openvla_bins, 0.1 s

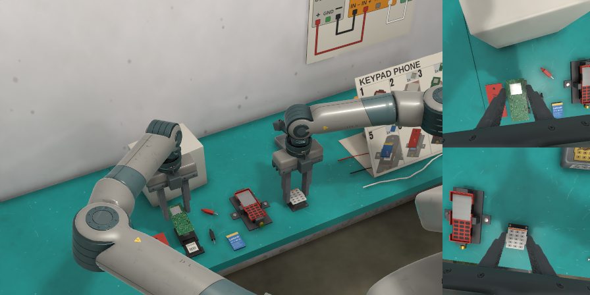R 210 131 1460, 6 76 65, 92 -30 27, 48. L -119 169 1383, 6 76 65, 91 -31 27, 48. Camera 1097, -6 -76 -65

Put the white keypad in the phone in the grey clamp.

114 129 121 127 127 130 92 128 128 128 128 128 128 88
